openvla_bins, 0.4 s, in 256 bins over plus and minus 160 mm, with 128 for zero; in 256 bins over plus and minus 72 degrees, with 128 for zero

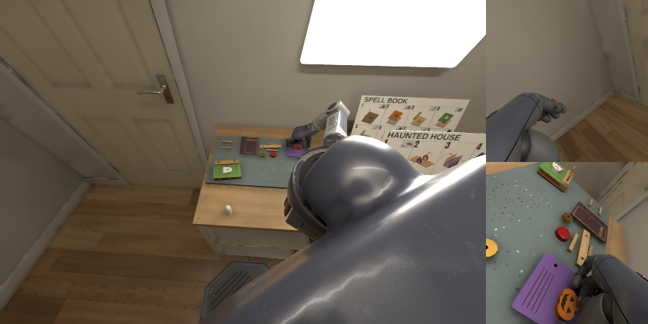R 273 -72 831, 0 62 79, -100 -6 4, 29, tips 16 16 107, 16 78 108, 6 43 74, -10 40 66, -21 39 59. L -479 301 180, -14 31 94, 91 41 0, 96, tips 15 12 123, 21 -106 124, 4 -106 125, -13 -107 122, -28 -104 102. Base. Head -41 52. Camera 627, 0 -62 -79

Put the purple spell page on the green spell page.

128 127 129 128 128 128 55 128 129 128 128 123 128 128 128 128 128 128 128 128 128 128 128 128 128 128 128 128 255 128 128 128 128 128 128 128 128 128 128 128 128 128 128 128 128 128 128 128 128
